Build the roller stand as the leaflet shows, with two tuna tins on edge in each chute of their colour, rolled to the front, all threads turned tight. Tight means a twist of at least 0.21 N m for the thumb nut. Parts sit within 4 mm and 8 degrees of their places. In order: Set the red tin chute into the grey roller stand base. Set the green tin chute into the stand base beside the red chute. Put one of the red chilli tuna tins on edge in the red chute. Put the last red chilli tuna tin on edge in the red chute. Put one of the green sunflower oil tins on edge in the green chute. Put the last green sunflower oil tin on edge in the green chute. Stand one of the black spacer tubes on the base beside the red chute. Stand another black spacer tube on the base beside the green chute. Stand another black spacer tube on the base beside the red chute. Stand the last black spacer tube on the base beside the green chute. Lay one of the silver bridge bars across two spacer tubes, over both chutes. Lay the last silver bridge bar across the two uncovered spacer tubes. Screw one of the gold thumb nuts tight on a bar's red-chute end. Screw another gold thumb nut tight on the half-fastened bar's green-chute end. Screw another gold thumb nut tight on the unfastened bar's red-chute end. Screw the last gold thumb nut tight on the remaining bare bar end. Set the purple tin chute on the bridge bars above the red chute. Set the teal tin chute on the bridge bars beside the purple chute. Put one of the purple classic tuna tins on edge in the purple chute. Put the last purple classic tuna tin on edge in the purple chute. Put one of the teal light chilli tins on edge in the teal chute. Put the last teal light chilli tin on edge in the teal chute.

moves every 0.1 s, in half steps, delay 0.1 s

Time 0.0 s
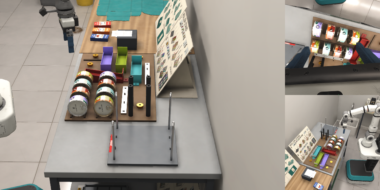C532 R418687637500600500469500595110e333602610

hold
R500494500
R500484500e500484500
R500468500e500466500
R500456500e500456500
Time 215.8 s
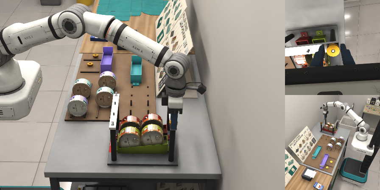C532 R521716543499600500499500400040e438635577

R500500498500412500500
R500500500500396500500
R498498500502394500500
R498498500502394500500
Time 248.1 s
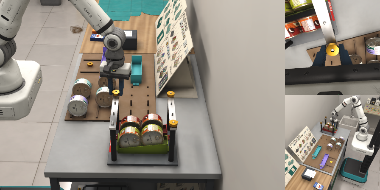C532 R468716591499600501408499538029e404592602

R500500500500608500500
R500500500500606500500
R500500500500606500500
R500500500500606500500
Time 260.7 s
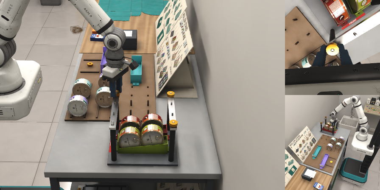C532 R468716591499600500449500414029e404592602

R500500500500502500494
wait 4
R500502500
hold
hold
R500502500500544500500
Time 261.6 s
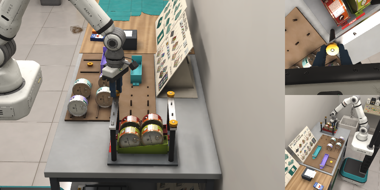C532 R468716591499600500448500414029e404592602

R500502500500588500500
R500502500500606500500
R500502500500608500500
R500502500500608500500
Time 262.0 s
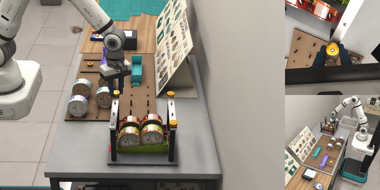C532 R468716591499600500405500469029e404592602

R500502500500608500500
R500502500500608500500
R500502500500608500500
R500502500500608500500
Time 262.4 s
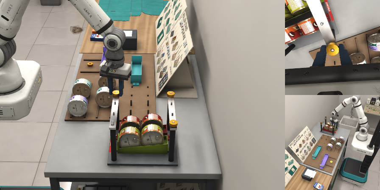C532 R468716591500600501412499547029e404592602

R500502500500608500500
R500502500500608500500
R500502500500608500500
R500502500500608500500
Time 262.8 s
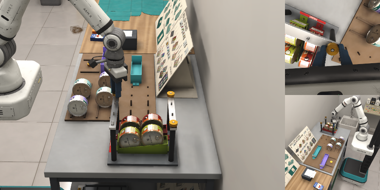C532 R468716591500600501472499596029e404592602

R500502500500608500500
R500502500500608500500
R500502500500608500500
R500502500500608500500
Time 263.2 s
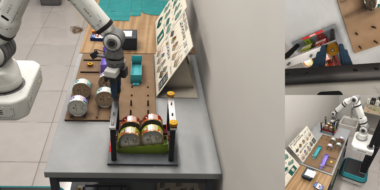C532 R468716591500600500550500587029e404592602

R500502500500608500500
R500502500500608500500
R500502500500608500500
R500502500500608500500
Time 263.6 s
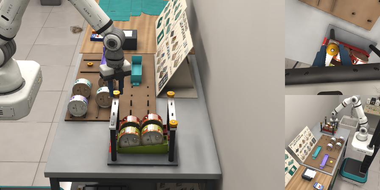C532 R468716591500600500597500525029e404592602

R500502500500608500500
R500502500500608500500
R500502500500608500500
R500502500500608500500
